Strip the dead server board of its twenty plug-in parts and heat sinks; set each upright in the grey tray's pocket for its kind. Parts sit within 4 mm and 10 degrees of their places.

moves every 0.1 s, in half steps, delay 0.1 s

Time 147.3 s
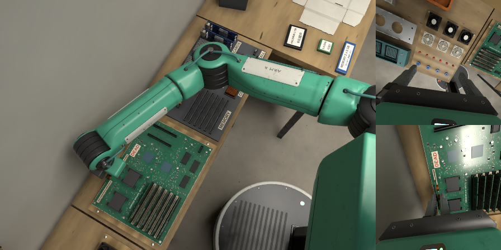C570 R446729305499600501588501452010e522676364 L457691201500600500527500596110e499649119

R558500590
R559500591
R558500590
R558500587
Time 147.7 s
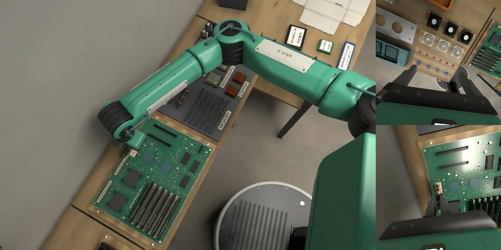C570 R459729324500600501588501452010e536675381 L457691201500600500527500596110e499649119

R556500589
R556498589
R556498589
R558498590
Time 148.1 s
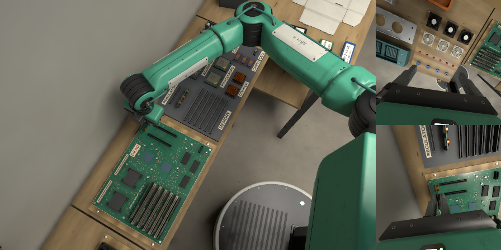C570 R469730341500600501588501452010e548674391 L457691201500600500527500596110e499649119

R556500589
R555500585
R549504575
R543508564
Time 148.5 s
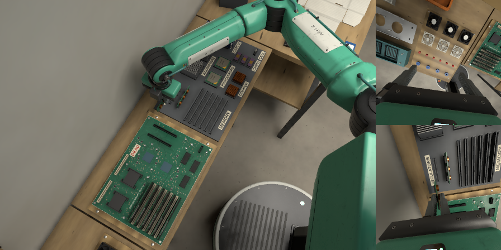C570 R483730363500600501588500452010e569671403 L457691201500600500527500596110e499649119

R529510543
R516510524
R506506508
R503500503
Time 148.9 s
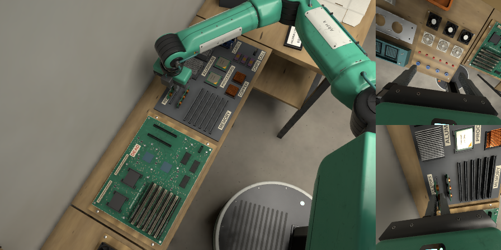C570 R488732371500600500588500452010e574671405 L457691201500600500527500596110e499649119

hold
hold
R501514498
R501528498
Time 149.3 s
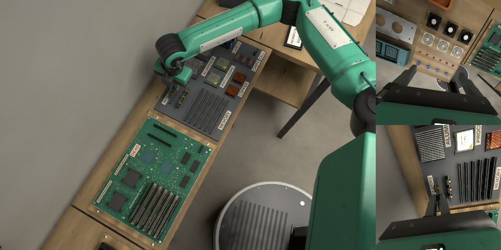C570 R488733371500600501588500452010e575671405 L457691201500600500527500596110e499649119

R501532498
R501528498
R503522500
R503514500
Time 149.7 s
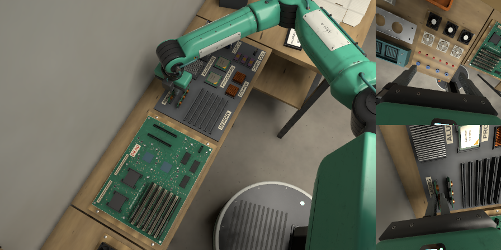C570 R488740371500600501588500452010e574673404 L457691201500600500527500596110e499649119

R501510498
R501510498
hold
hold
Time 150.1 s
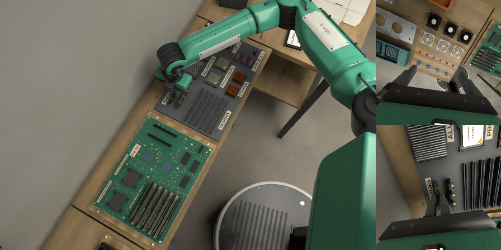C570 R488742371500600501588500452010e574674404 L457691201500600500527500596110e499649119

R503502500500500500510
hold
hold
hold
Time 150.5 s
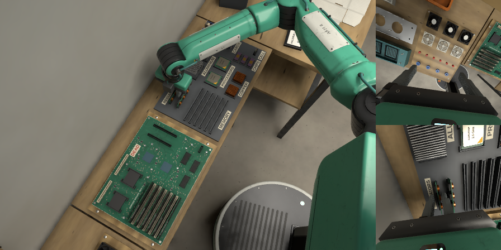C570 R488743371500600501588500452020e574675404 L457691201500600500527500596110e499649119

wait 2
R501480498
R501462496
R497450479
R491448458
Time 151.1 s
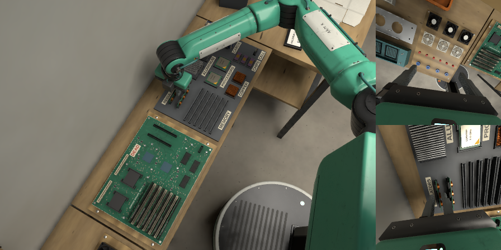C570 R488738370500600501588500452020e574673404 L457691201500600500527500596110e499649119

R482460431
R477478408
R475492399
R475498396500500500491
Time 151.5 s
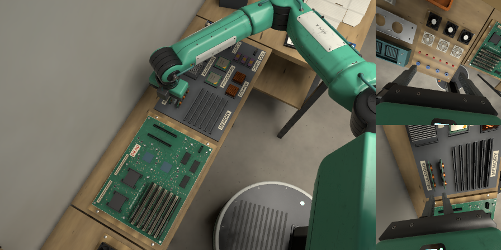C570 R485731357500600501588500452020e566673401 L457691201500600500527500596110e499649119

R477498400
R475498399
R475498399
R475498399
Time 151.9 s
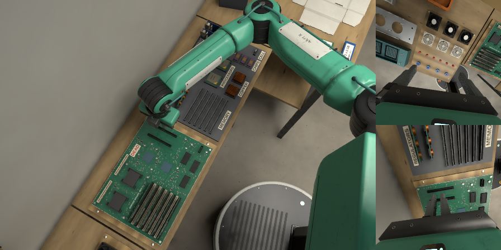C570 R478731334500600501588500452011e550677392 L457691201500600500527500596110e499649119

R475498401
R477498400
R477498400
R475498399
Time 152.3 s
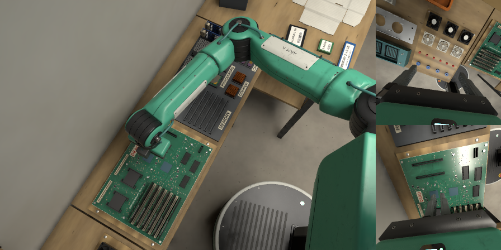C570 R472731309500600501588500452011e532681375 L457691201500600500527500596110e499649119

R477498400
R477500403
R479504412
R483508426
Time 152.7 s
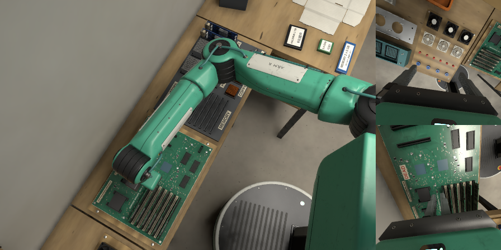C570 R466731289501600501588500452011e523682363 L457691201500600500527500596110e499649119

R490510453
R496510476
R499508492
hold
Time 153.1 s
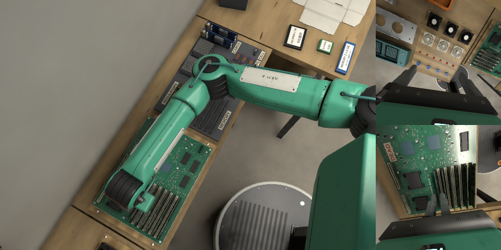C570 R463734277500600501588500452011e517683352 L457691201500600500527500596110e499649119

hold
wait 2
R503498503
R505498504
R505498504
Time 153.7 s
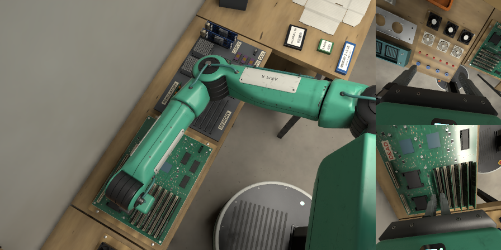C570 R463734277500600501588500452011e517683352 L457691201500600500527500596110e499649119

hold
hold
R502514501
R502528501
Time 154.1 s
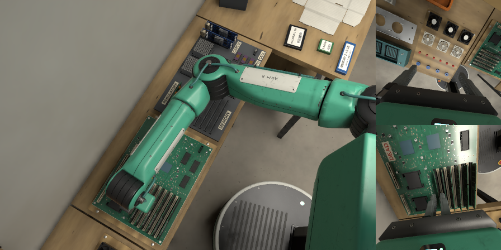C570 R464734278500600501588500452011e518683353 L457691201500600500527500596110e499649119

R503526500
R502516501
R502508501
hold
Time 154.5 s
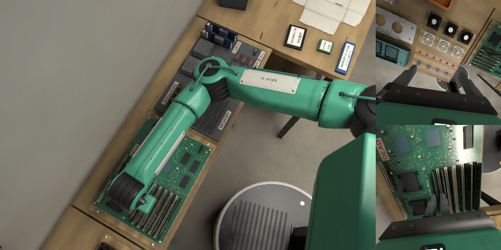C570 R463740278500600501588500452011e518686352 L457691201500600500527500596110e499649119

hold
R502498501499500502489
hold
R502498501500500500500
hold
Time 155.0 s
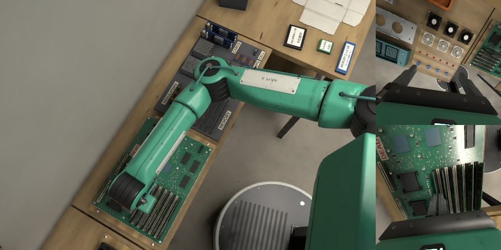C570 R463740277500600500588500452002e518686352 L457691201500600500527500596110e499649119

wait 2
R502492501
R502486501
R502482501
R503478503
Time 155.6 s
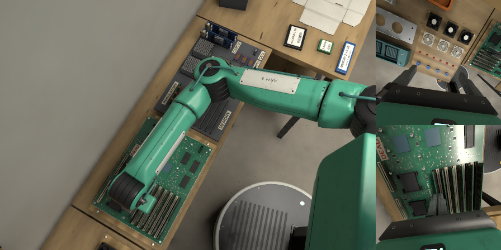C570 R463740277500600500588500452002e518686352 L456691201500600500527500596110e499649119

R504476501
R503464503
R507460511
R515466526
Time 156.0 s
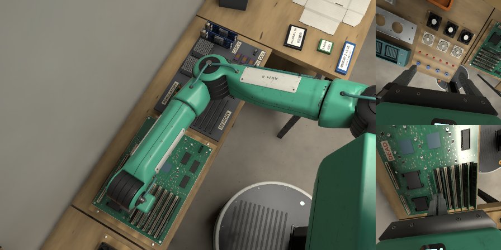C570 R463733278500600501588501452002e518683353 L457691201500600500527500596110e499649119

R528476554
R541488581
R548494595
R550498599
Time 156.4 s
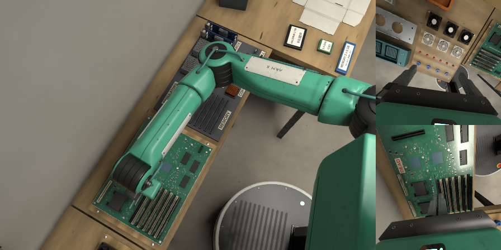C570 R470728291499600500588501452002e526680369 L457691201500600500527500596110e499649119

R550498599
R549498598
R550500599
R549500598
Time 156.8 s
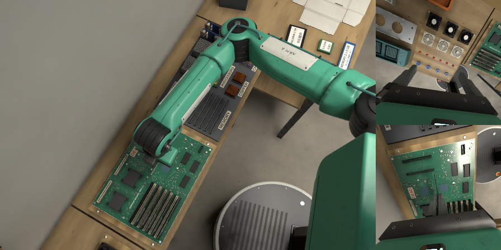C570 R479728310499600501588501452002e538679382 L457691201500600500527500596110e499649119

R550498599
R549498598
R550500599
R550500599
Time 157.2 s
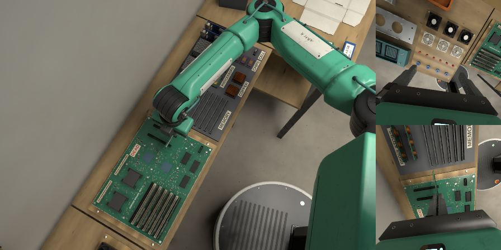C570 R490728332500600501588501452002e557676397 L457691201500600500527500596110e499649119

R550504599
R547510594
R538528579
R529542558
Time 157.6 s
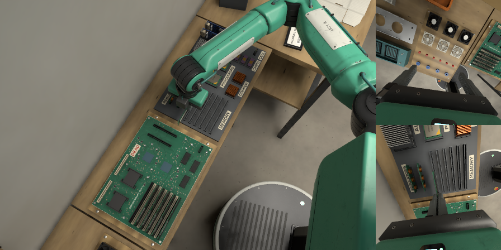C570 R502730356500600500588500452002e581671407 L457691201500600500527500596110e499649119

R519542534
R507530514
R503514503
R501502498
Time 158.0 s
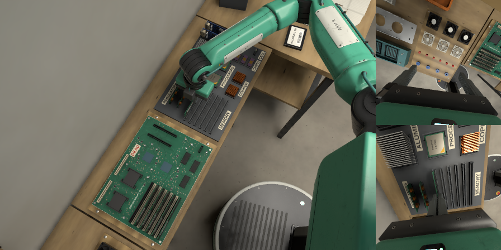C570 R505738362500600500588500452002e585672407 L457691201500600500527500596110e499649119

hold
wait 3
R501498498
R500498497
hold
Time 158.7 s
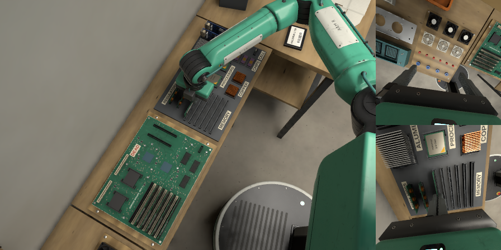C570 R505739362500600501588500452002e585672407 L457691201500600500527500596110e499649119

hold
R503498500
hold
R503500500501500498500
R503504500507500495500
R502508501509500495500
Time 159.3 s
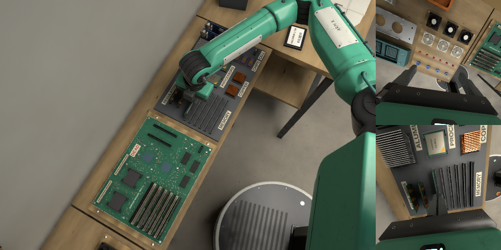C570 R505739362502600503588500452002e584673407 L457691201500600500527500596110e499649119

R500510500
R501510498
R503504497
R501504496
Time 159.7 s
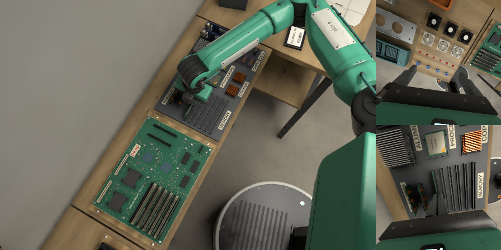C570 R505741362503600505588500452002e583674407 L457691201500600500527500596110e499649119

R500508497499500502500
R503512500495500503500
R503512500493500505500
R502506501493500505500
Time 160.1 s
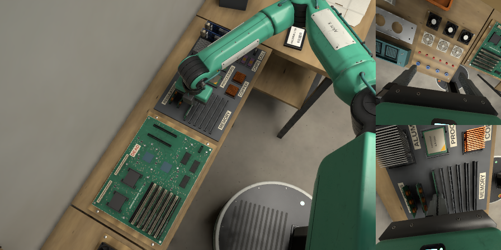C570 R505743362501600503588500452002e583674406 L457691201500600500527500596110e499649119

R502502501
hold
hold
hold
R501500498500500500510
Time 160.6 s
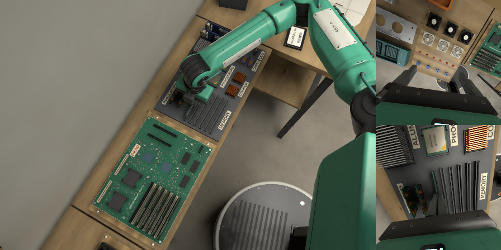C570 R505744362500600501588500452002e585674407 L457691201500600500527500596110e499649119

R501500498500500500509
hold
hold
R503498500
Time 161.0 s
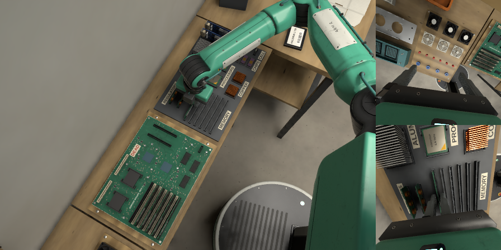C570 R505744362500600501588500452011e585675407 L457691201500600500527500596110e499649119

hold
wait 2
R501482498e496488502
R500462497
R494448485
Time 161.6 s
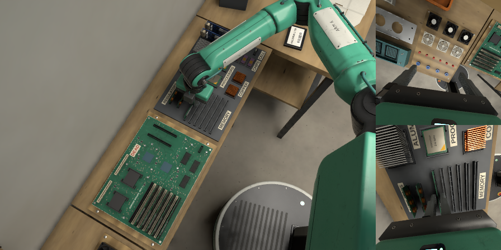C570 R505740362500600501588500452011e585672407 L457691201500600500527500596110e499649119

R488444467
R477456440
R465472417
R462488406
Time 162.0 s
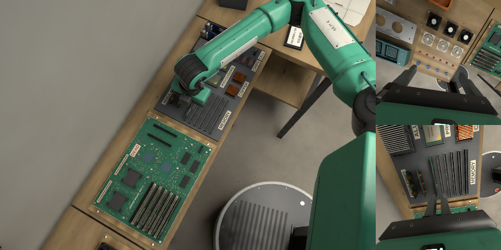C570 R501732352500600501588501452011e579672406 L457691201500600500527500596110e499649119

R461494403
R463498404
R462498406
R463498407e417514446
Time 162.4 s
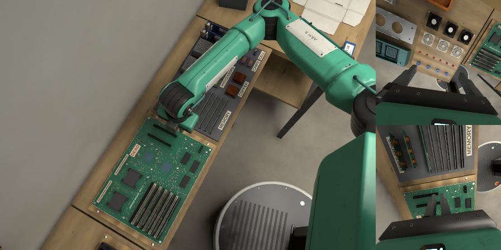C570 R492731331500600501588500452011e560677397 L457691201500600500527500596110e499649119

R463500404e417510441
R463498404
R463498407
R462498406
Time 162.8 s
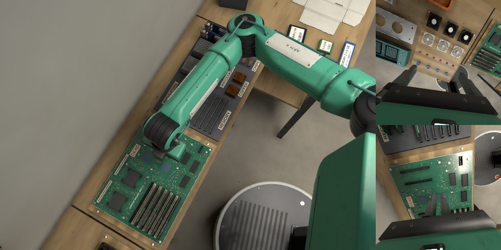C570 R483731310500600501588500452011e541680385 L457691201500600500527500596110e499649119

R462498408
R462498406
R465500408
R468504416
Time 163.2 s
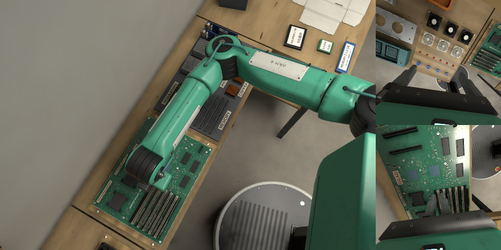C570 R472731286500600501588500452011e523682363 L457691201500600500527500596110e499649119

R474508434
R483510457
R492510478
R499508492
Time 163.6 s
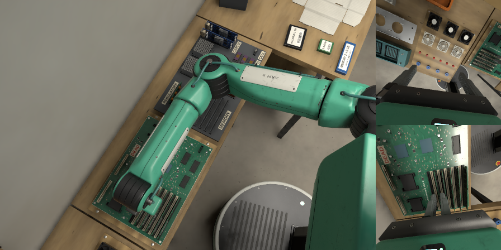C570 R468733276500600501588500452011e518683354 L457691200500600500527500596110e499649119

R501502498
hold
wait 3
R503498503
hold
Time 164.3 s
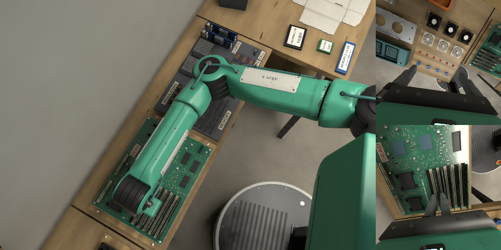C570 R468734275500600501588500452011e518684353 L457691201500600500527500596110e499649119

R503498503
hold
hold
R503514500
R503528500
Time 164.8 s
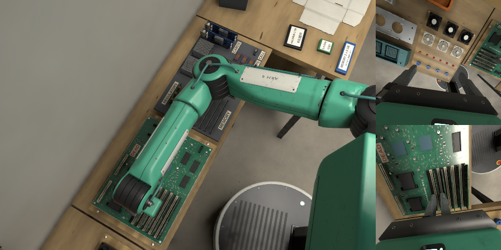C570 R468734275500600501588500452011e518684353 L457691201500600500527500596110e499649119

R503526503
R502518504
R502508501
hold
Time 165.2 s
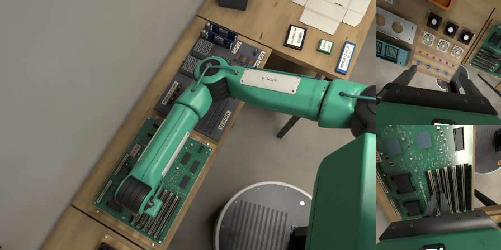C570 R468740275500600501588500452011e519686353 L457691201500600500527500596110e499649119

hold
R502498501500500500489
hold
hold
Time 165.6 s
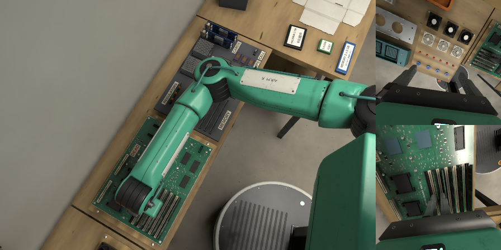C570 R468740275500600501588500452003e519686353 L457691201500600500527500596110e499649119

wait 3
R503492503
R503486503
R502484501
R503480500
